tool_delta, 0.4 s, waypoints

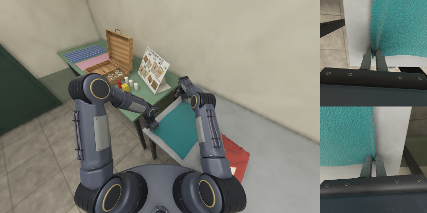R 209 694 651, 17 98 8, -74 7 67, 9. L -59 695 364, 5 100 -5, 74 -7 -67, 10. Base. Head 0 50. Camera 710, 0 77 64, 100 0 0

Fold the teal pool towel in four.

R501495503500500500497 L500505502500500501497 B500500500 E500499
